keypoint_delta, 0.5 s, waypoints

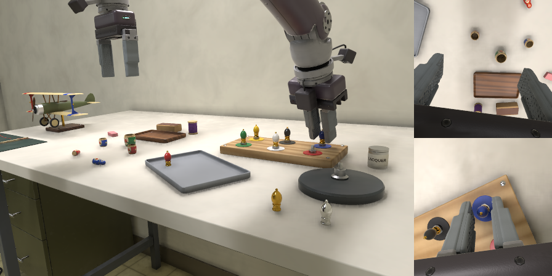R 230 141 645, 25 92 29, 63 8 -77, 24. L -197 -1 738, 0 100 0, -71 0 71, 94. Camera 188, -1 21 98, 100 4 0

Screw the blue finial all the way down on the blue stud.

R500500501529498484470503514 L500500500500500500500500500
